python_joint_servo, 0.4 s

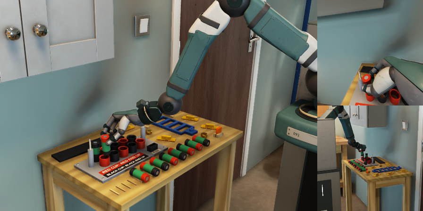R joints 59 46 112 -37 57, 419 -524 105, 70 -18 -70, -19 -98 6, 11, tips 15 28 124, 16 64 125, 6 44 63. Torso joints 657. Base. Camera 1113 300 628, -70 -61 -35, -66 75 2
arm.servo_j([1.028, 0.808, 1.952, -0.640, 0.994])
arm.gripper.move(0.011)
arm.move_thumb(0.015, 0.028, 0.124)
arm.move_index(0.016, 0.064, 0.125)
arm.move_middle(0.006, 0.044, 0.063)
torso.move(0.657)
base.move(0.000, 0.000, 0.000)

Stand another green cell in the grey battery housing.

arm.servo_j([1.040, 0.846, 1.928, -0.662, 1.098])
arm.gripper.move(0.000)
arm.move_thumb(0.016, 0.042, 0.120)
arm.move_index(0.017, 0.051, 0.121)
arm.move_middle(0.006, 0.045, 0.063)
